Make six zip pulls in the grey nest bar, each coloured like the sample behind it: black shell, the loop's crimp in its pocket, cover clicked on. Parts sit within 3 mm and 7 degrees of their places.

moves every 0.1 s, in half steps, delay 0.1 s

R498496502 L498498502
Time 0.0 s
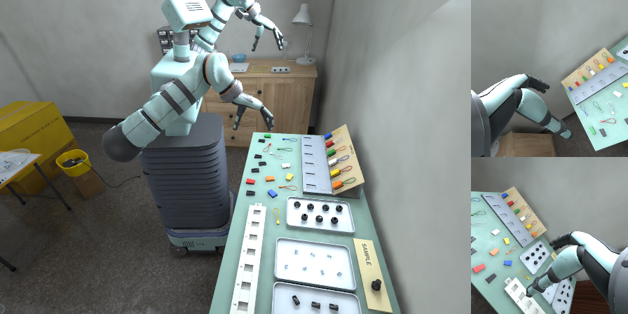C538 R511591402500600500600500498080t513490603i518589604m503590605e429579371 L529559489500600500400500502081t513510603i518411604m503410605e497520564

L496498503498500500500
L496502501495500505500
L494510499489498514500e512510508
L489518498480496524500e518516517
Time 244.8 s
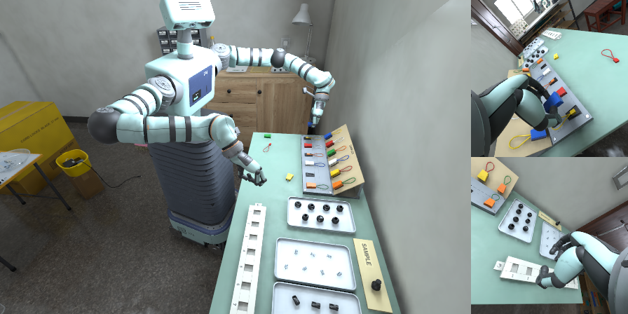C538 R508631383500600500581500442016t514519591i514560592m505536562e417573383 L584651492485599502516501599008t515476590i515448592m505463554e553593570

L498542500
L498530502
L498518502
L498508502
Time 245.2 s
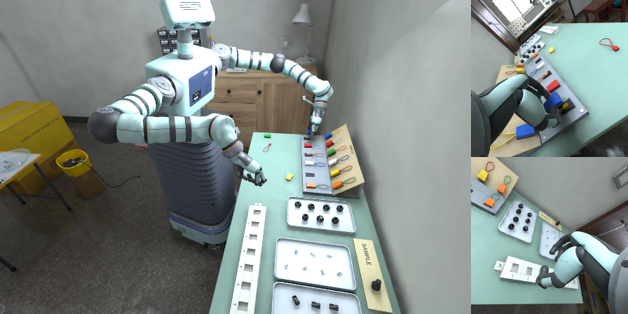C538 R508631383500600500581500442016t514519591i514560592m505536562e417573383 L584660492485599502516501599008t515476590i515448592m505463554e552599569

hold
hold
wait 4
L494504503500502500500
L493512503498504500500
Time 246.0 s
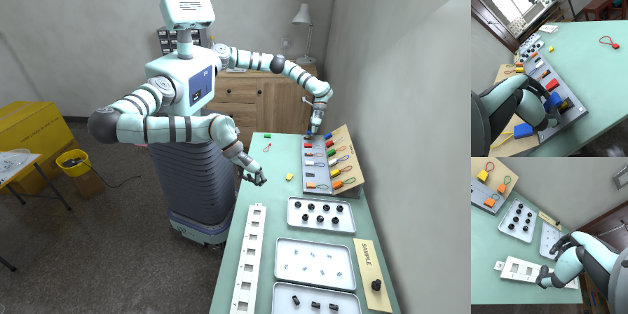C538 R508631383500600500581500442016t514519591i514560592m505536562e417573383 L584661492485599502517501599008t515476590i515448592m505463554e552600568

L493514503
L494514503498504500500
L496512503
L498510500
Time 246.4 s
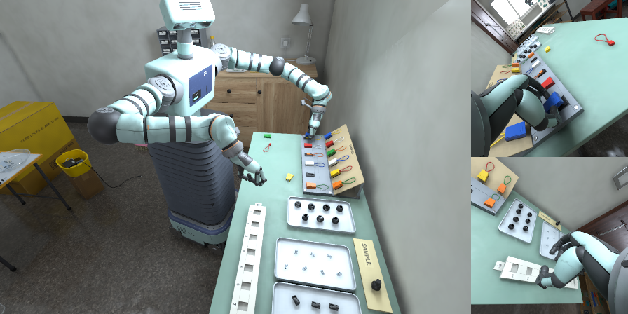C538 R508631383500600500581500442016t514519591i514560592m505536562e417573383 L583665493484599501520502598008t515476590i515448592m505463554e551602568

L498506500
L498502502t499490495m500499499
L494500503
L493498503
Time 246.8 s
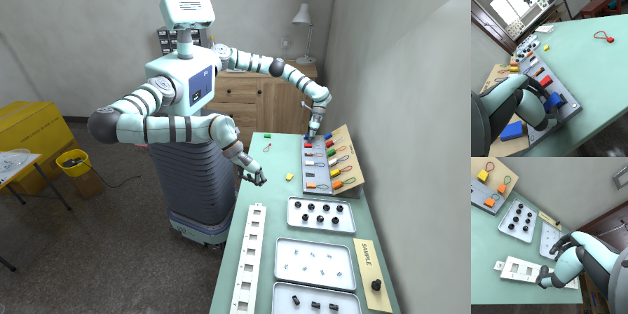C538 R508631383500600500581500442016t514519591i514560592m505536562e417573383 L583666493484599501520502598009t514476590i515447592m505462553e551604567

L493496503
L493498503
L494502503
L496506503
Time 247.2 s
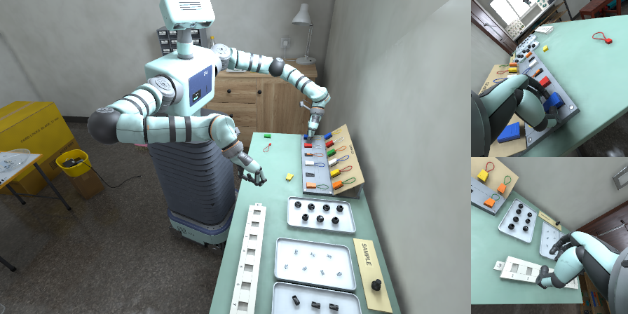C538 R508631383500600500581500442016t514519591i514560592m505536562e417573383 L582667493484599501520502598009t514476590i515447592m505462553e551603569

hold
hold
L498500502
Lt500495498i501507497
Lt500499500i500501500
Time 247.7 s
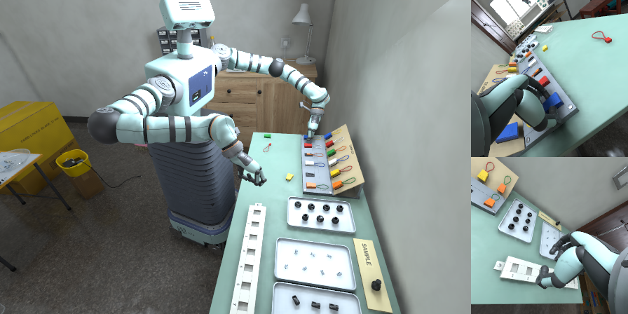C538 R508631383500600500581500442016t514519591i514560592m505536562e417573383 L582667493485599501520502598009t514476590i515447592m505462553e551604569

Lt500501500i500499500
Lt500502500i500498500
Lt500503500i500498500
Lt499503500i499498500
